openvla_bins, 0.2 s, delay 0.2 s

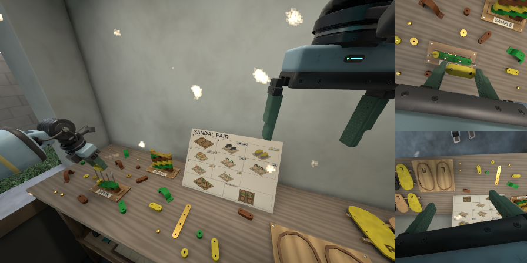R 178 5 214, 0 90 43, -99 -7 15, 110. L -428 145 569, 16 74 65, 94 9 -33, 58. Base. Camera 547, 0 -90 -43

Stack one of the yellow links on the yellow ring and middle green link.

128 128 128 128 128 128 255 115 131 133 128 128 128 113 128 128 128
